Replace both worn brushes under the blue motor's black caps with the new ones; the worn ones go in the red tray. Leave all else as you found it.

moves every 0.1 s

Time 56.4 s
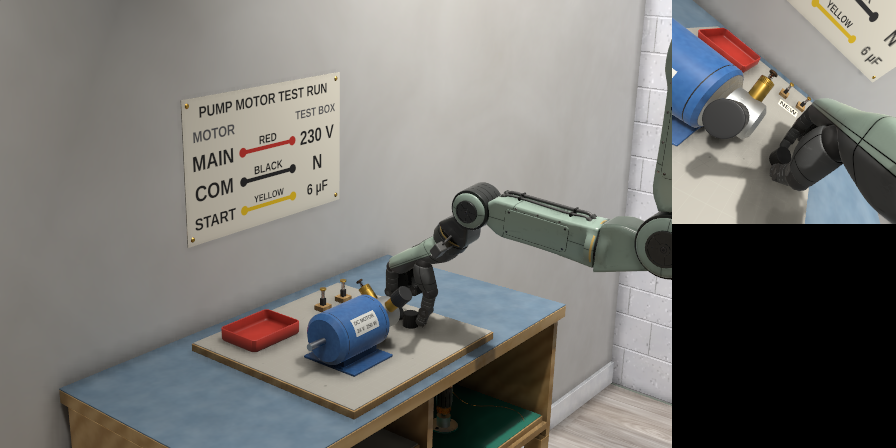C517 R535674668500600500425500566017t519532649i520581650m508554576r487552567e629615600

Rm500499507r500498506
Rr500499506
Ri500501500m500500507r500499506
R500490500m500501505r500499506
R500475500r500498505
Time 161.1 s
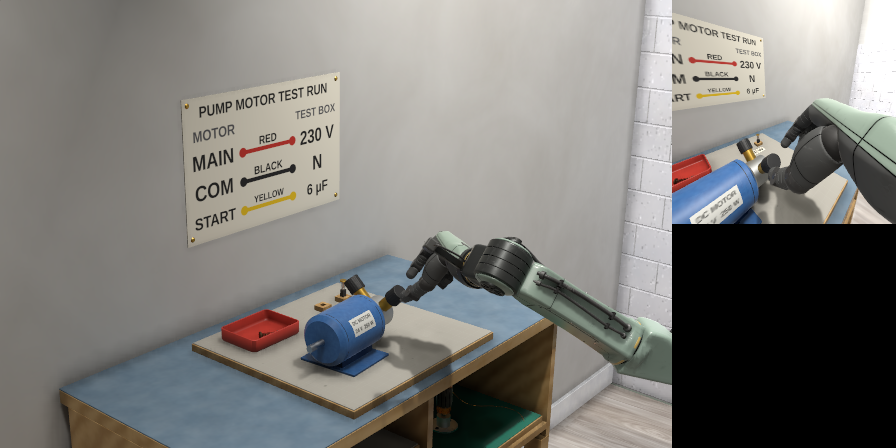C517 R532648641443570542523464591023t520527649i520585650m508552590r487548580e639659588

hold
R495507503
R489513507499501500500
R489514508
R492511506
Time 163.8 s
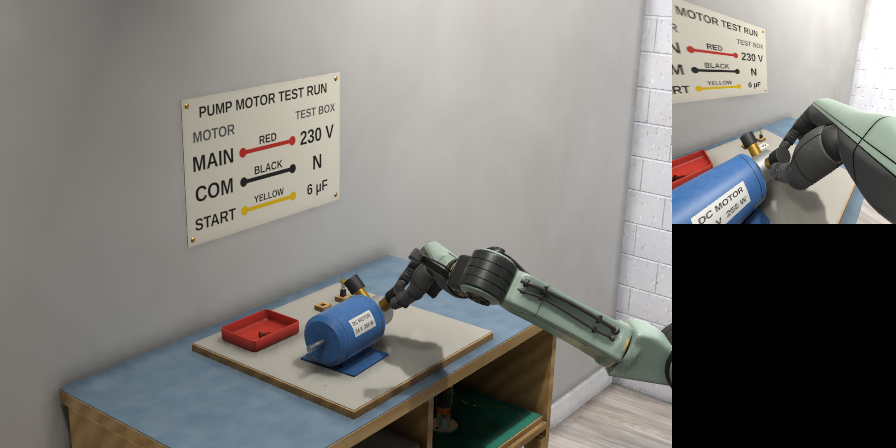C517 R528654644443571542523465591011t519534648i521577650m508553581r487549572e636658589

Rt500495500i500505500m500500505r500499504
Rm500500504r500499504
Rm500500503r500500503
Rm500501503r500500503
hold
Rt500504500i500496500m500501502r500500502
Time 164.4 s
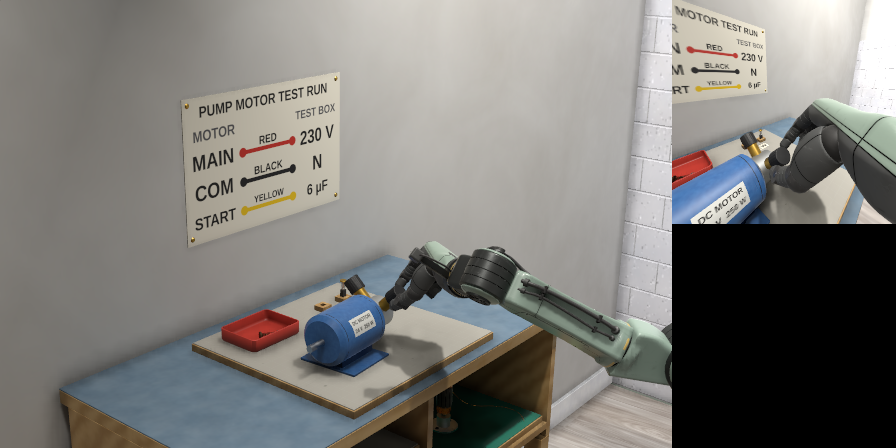C517 R528654644443571542523465591019t519530648i521582650m508553588r487548578e636658589

Rt501511498i501489498
Rt502518496i502482496m500500501r500500501
Rt498519496i503482495m500500501r500500501
hold
Rt497518496i504483495
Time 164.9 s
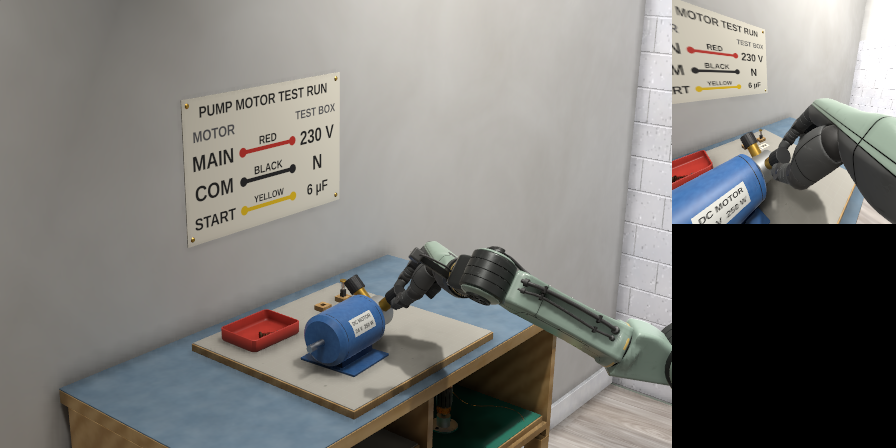C517 R528653644443571542523465591011t517535648i522576649m508553589r487548580e636658589

Rt498519495i504482494m499500501
Rt498520495i504482494r500500501
Rt499521495i504481494m500500501
Rt500521496i503481494
Rt502522496i501480494
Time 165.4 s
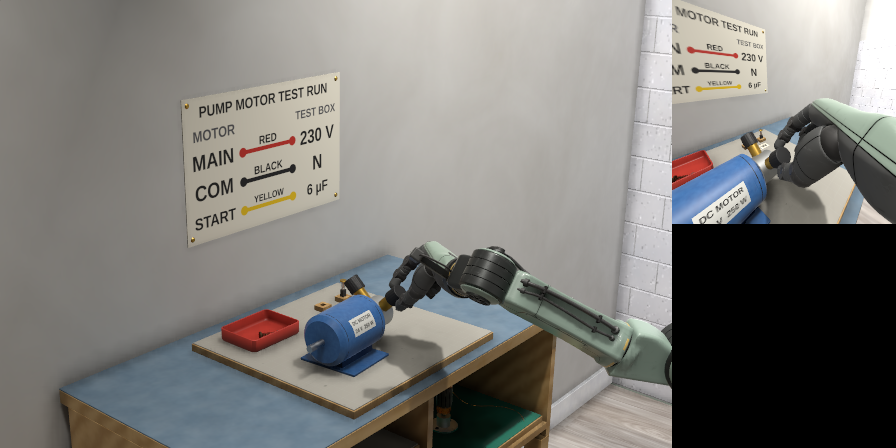C517 R528653644443571542523465591006t508538648i531573649m508553590r487548581e636658589

Rt504521497
Rt496504500i503497500
Rt496501500i504499500
Rt495499500i505501500
Rt499497500i502503500
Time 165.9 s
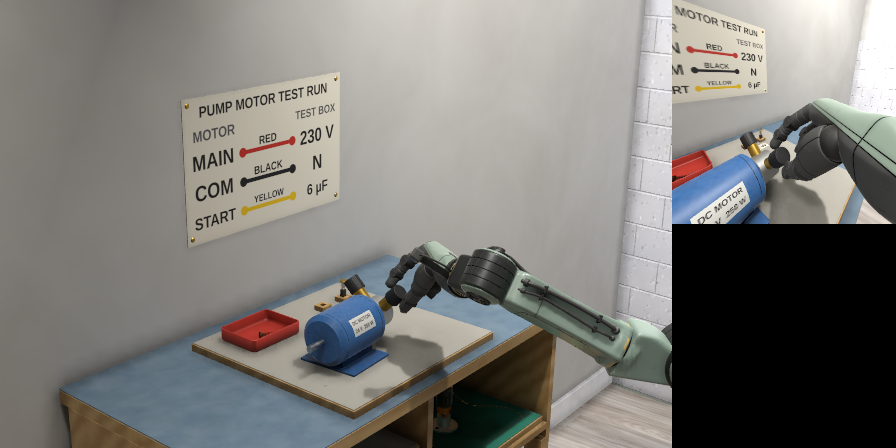C517 R528654644443571542524465591002t501541648i538570650m508553590r487548581e636658589

Rt505493500i495507500
Rt513491500i488509500
Rt516492500i485507500
Rt512497499i488502499
Rt507506498i494494498
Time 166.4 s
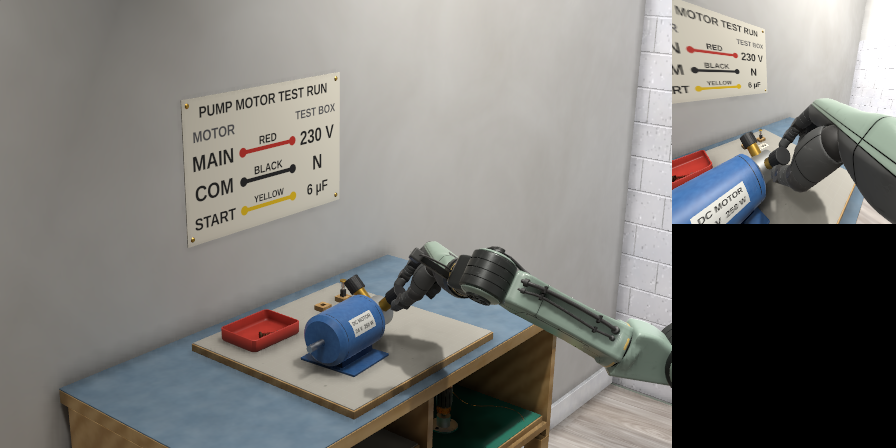C517 R528654644443571542523465591017t517531648i523580650m508553590r487548581e636658589

Rt504515497i500485497
Rt503519496i502482496
Rt499518496i503482496
Rt498518496i503483495
Rt498519495i504482494
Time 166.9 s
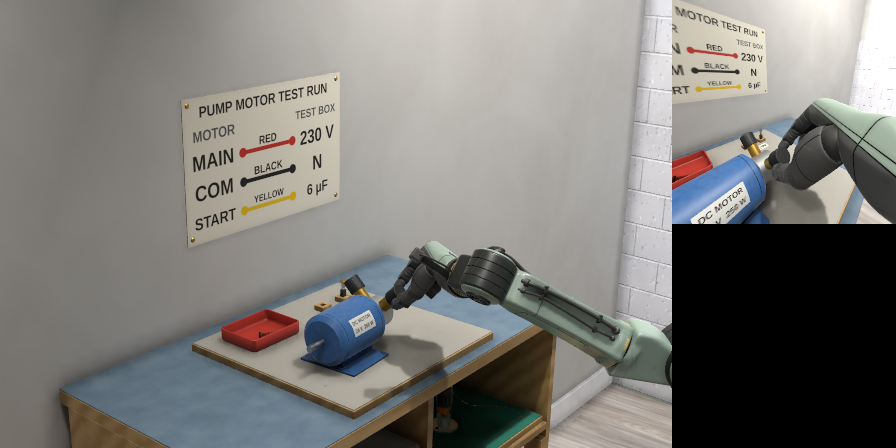C517 R528653644443571542524465591011t516534648i522576650m508553590r487548581e636658589

Rt498520495i504482494
Rt499521495i504481494
Rt500521496i503481494
Rt502522496i502480494
Rt503522497
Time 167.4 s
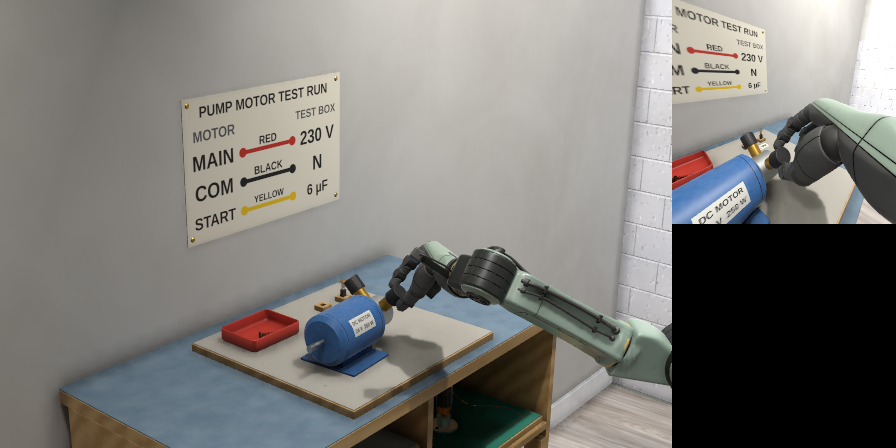C517 R528653644443571542524465591004t506540648i533571650m508553590r487548581e636658589

Ri498481494
Rt497501500i503498500
Rt496498500i504502500
Rt497496500i503503500
Rt502494500i499506500
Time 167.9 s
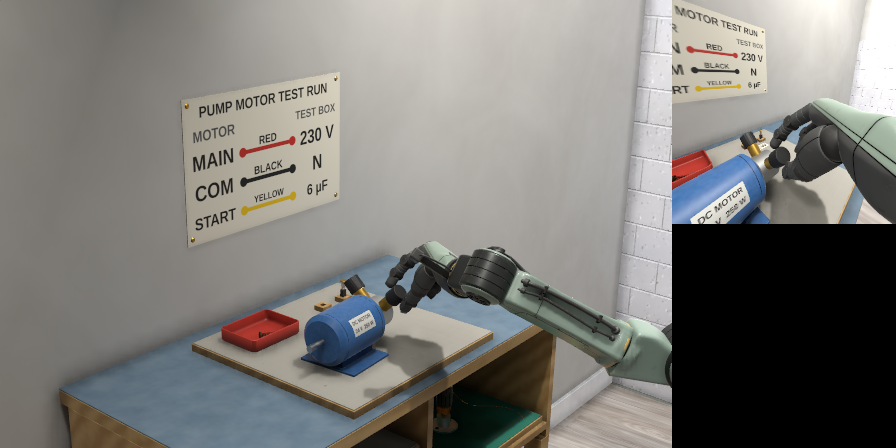C517 R528654644443571542523465591004t500540648i539572650m508553590r487548581e636658589

Rt510491500i492508500
Rt515491500i485508500
Rt515494500i486506500
Rt509502499i491498499
Rt505512498i498488498
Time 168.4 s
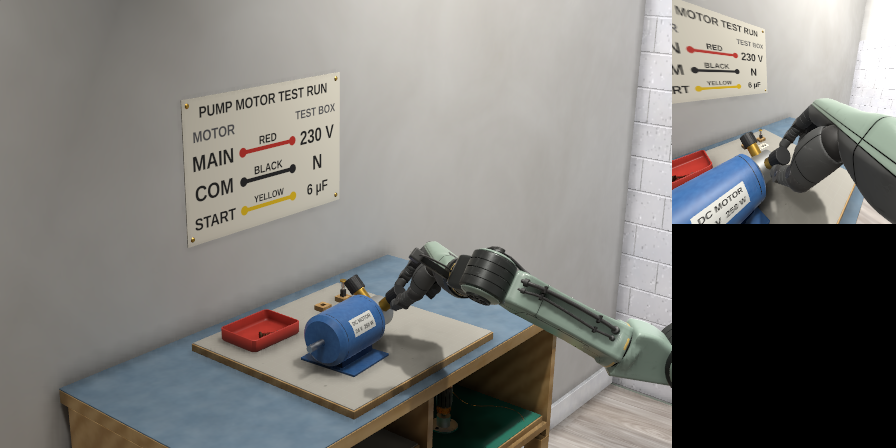C517 R528654644443571542523465591015t518532648i521579649m508553590r487548581e636658589

Rt503518496i501482496
Rt499518496i503482495
Rt498518496
Ri504482495
R500500500t499519495i504482494
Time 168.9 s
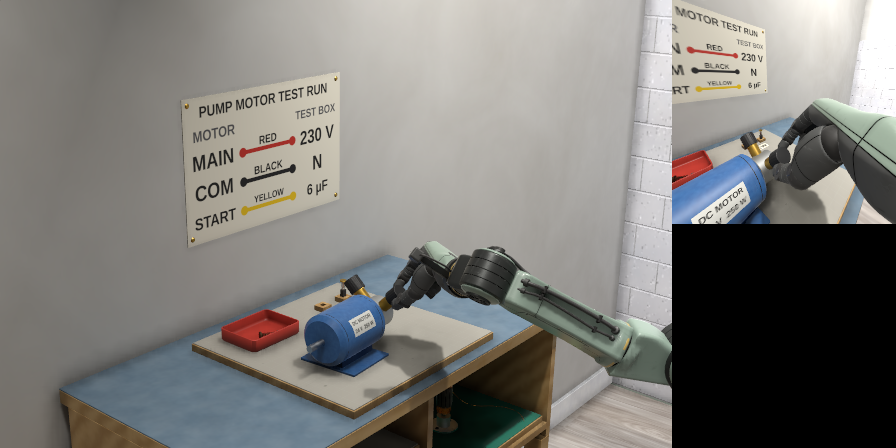C517 R528653644443571542524465591011t516535648i523576650m508553590r487548581e636658589

Rt499520495i504482494
Rt499521496i503481494
Rt500522496i502481494
Ri501480494
Rt504521497
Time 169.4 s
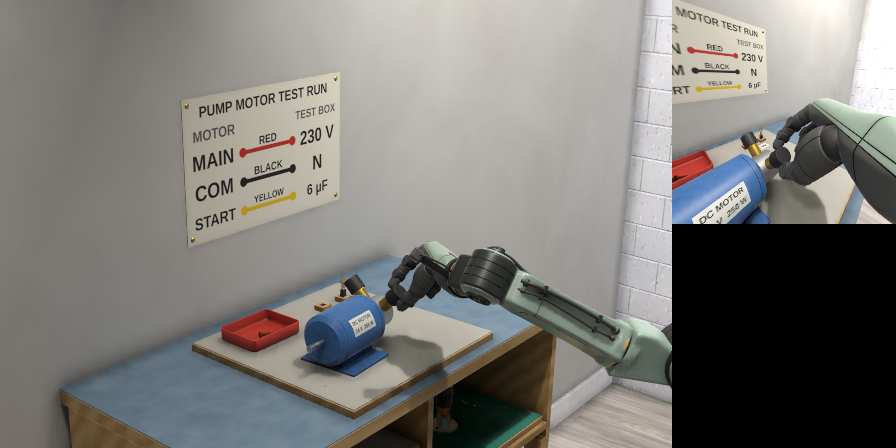C517 R528653644443571542523465591003t505540648i534571650m508553590r487548581e636658589

Rt497503500i503497500
Rt496500500i504500500
Rt496498500i504502500
Rt500496500i501504500
Rt507492500i494508500
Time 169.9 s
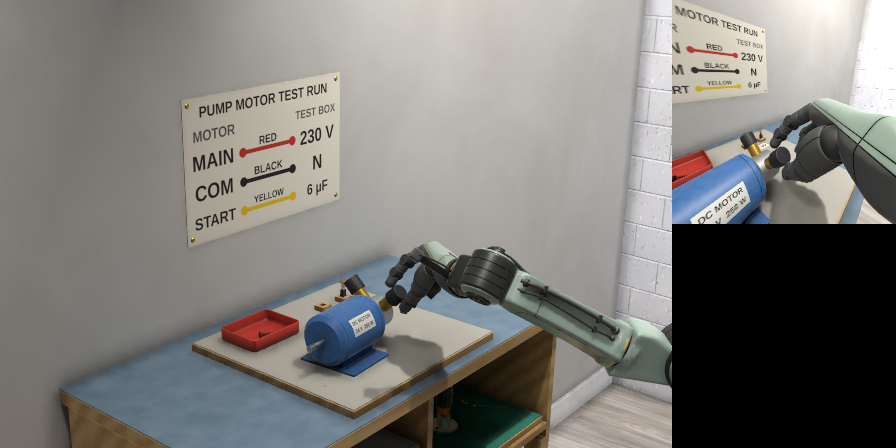C517 R528654644443571542523465591006t501539648i538573650m508553590r487548581e636658589

Rt514491500i487509500
Rt516492500i485507500
Rt511498500i489501500
Rt506508498i495491498
Rt503517496i500483496
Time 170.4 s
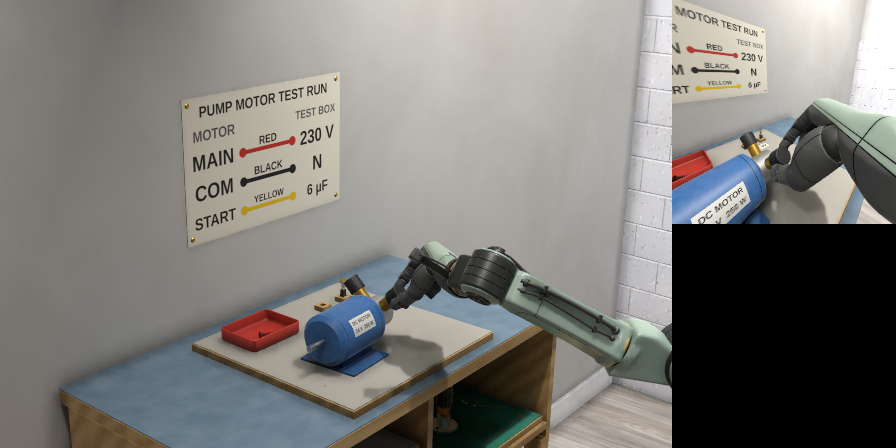C517 R528654644443571542523465591014t519532648i521578649m508553590r487548581e636658589

Rt503519496i502482496
Rt498518496i503482495
Ri504482495
Rt498519495i505482494
Rt499520495i505482494
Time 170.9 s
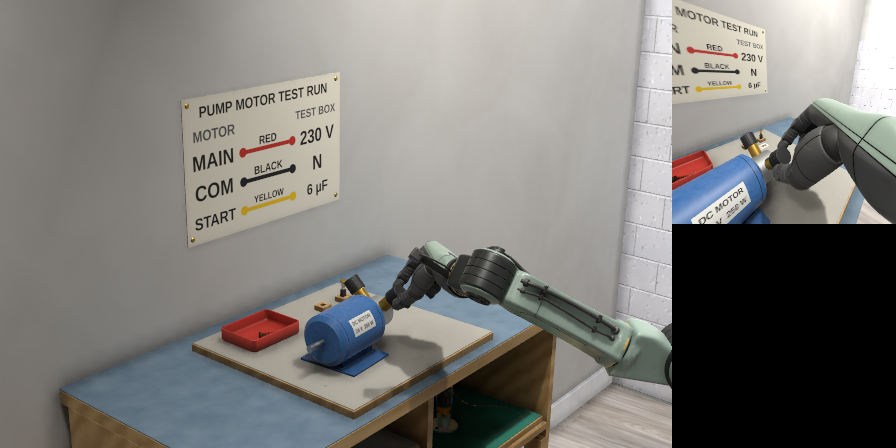C517 R528653644443571542524465591010t514535648i525575650m508553590r487548581e636658589

Rt499521496i504481494
Rt500521496i502481494
Rt502522496i501481494
Rt504521497i499481494
Rt506520497i497481494
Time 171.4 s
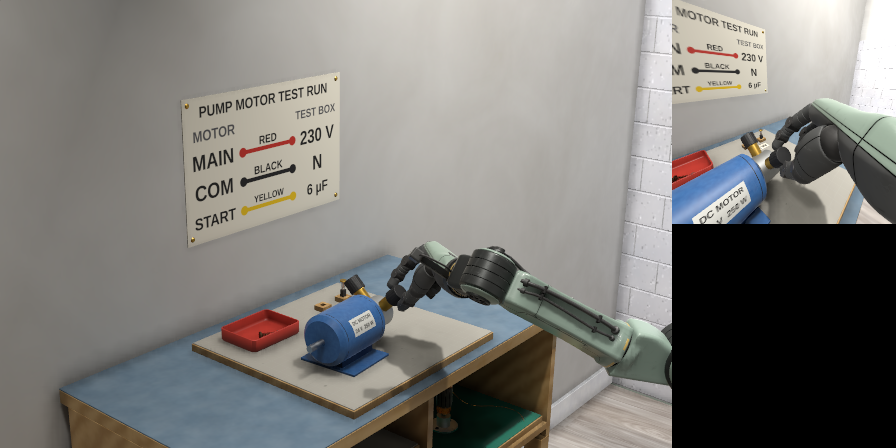C517 R528653644443571542523465591001t504542648i535570650m508553590r487548581e636658589

Rt497501500i503499500
Rt496498500i505502500
Rt497497500i503503500
Rt503493500i497507500
Rt511491500i489509500
